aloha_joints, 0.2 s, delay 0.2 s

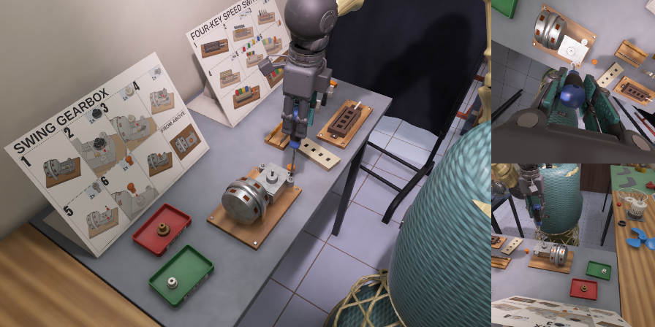R joints 155 18 63 116 -33 -72 61, 463 79 254, -1 -1 -100, 20 -98 1, 31. Torso joints 395. Camera 190 639 761, 41 -56 -72, -81 -59 0
[2.697, 0.321, 1.107, 2.026, -0.569, -1.254, 1.058, 0.28, 0.395]

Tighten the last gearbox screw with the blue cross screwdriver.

[2.527, 0.387, 1.290, 2.032, -0.713, -1.360, 0.403, 0.00, 0.395]
